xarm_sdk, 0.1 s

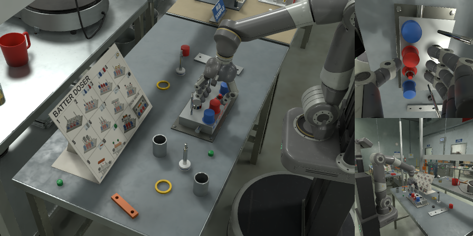R 439 12 938, 9 -2 -100, 97 -21 9, 49, tips 0 -37 175, 30 35 178, 0 35 178, -30 35 178. Base. Camera 352 1274 2017, 13 -71 -69, -98 -20 3
arm.set_servo_cartesian([439.1, 11.5, 938.0, 174.9, -0.2, 77.6])
arm.set_gripper_position(275)
arm.move_thumb(0.0, -37.1, 175.5)
arm.move_index(30.3, 34.9, 177.7)
arm.move_middle(0.0, 35.4, 177.8)
arm.move_ring(-30.3, 35.1, 178.1)
base.move(0.0, 0.0, 0.0)

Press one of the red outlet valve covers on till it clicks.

arm.set_servo_cartesian([463.5, 5.7, 941.9, 175.0, -0.2, 77.6])
arm.set_gripper_position(277)
arm.move_thumb(0.0, -37.3, 175.3)
arm.move_index(30.3, 35.3, 177.8)
arm.move_middle(0.0, 36.0, 177.6)
arm.move_ring(-30.3, 35.4, 178.0)
